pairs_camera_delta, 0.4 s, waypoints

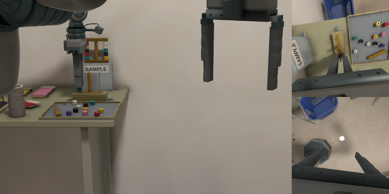R 185 -36 969, 2 97 24, 80 13 -59, 128. L -242 -49 1765, 2 97 24, -7 24 -97, 16. Camera 1244, -2 -97 -25

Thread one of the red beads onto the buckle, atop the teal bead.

R: position x=+0 y=+0 z=+0 | L: position x=+1 y=+3 z=+0 rotation rx=+0.1 ry=+0.0 rz=-0.1 grip=-6
